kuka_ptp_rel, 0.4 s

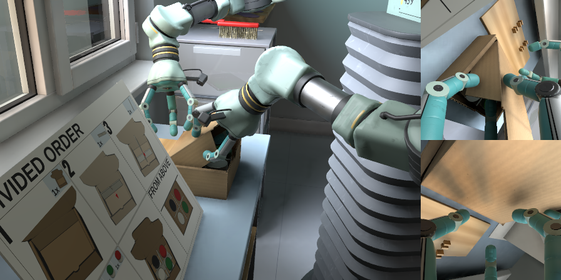R joints 75 19 -90 56 131 -74 -36, 605 -37 834, -6 52 -85, 12 85 51, 68, tips 0 -42 147, 37 21 146, -36 21 147. L joints 45 36 -62 111 -155 69 22, 531 59 841, 45 -50 -74, 75 -24 62, 40, tips 0 28 147, 24 -14 147, -24 -14 146. Torso joints 372. Base. Camera 608 850 1199, -9 -91 -41, -100 9 2

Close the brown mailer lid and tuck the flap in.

R: PTP_REL {A1 -1.32, A2 -0.87, A3 0.50, A4 -1.62, A5 -0.33, A6 0.16, A7 -1.72}
R: GRIP(68.7)
L: PTP_REL {A1 -0.01, A2 0.01, A3 0.03, A4 -0.16, A5 0.18, A6 -0.13, A7 -0.11}
L: GRIP(39.6)
